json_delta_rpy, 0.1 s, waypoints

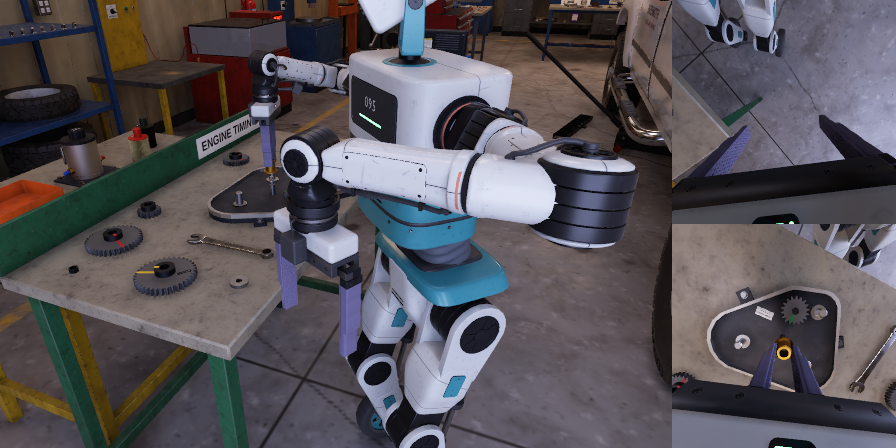R 257 -421 119, 1 1 -100, 47 88 1, 27. L 363 298 136, 0 0 -100, -33 94 0, 128. Base. Camera 533 839 605, -31 -83 -47, -94 35 -1

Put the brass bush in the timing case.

{"right": {"position": {"x": -0.1, "y": -1.2, "z": 0.5}, "rotation": {"roll": -0.4, "pitch": 0.5, "yaw": 0.6}, "grip": 0.13}, "left": {"position": {"x": -0.4, "y": 0.2, "z": 0.1}}}
